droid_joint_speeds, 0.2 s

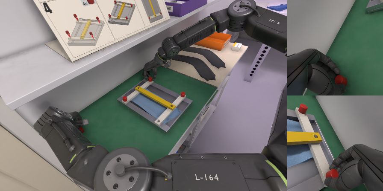R joints 104 23 -123 80 88 -32 32, 633 -57 49, 0 0 -100, 85 52 0, 16, tips 14 24 105, 18 53 106, 3 53 106, -11 45 102, -23 48 92. L joints 81 43 -88 44 112 -52 -41, 679 360 24, 0 1 -100, -84 54 0, 21, tips 13 -21 104, 18 -55 105, 3 -55 105, -11 -58 102, -23 -57 91. Torso joints 622. Base. Camera 234 429 522, 50 -53 -69, -76 -65 -6

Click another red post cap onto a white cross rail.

[0.10, 0.07, 0.05, 0.09, 0.06, -0.09, -0.04, 0.67, -0.005, -0.028, 0.001, 0.000, 0.040, 0.000, 0.000, 0.046, -0.004, 0.000, 0.048, 0.000, 0.000, 0.048, 0.000, -0.04, -0.01, 0.02, -0.02, 0.00, 0.02, -0.03, 0.83, 0.000, -0.010, 0.000, 0.000, 0.010, 0.002, 0.000, 0.021, 0.000, 0.000, 0.012, 0.000, 0.000, 0.006, 0.000, 0.000, 0.000, 0.000, 0.00]
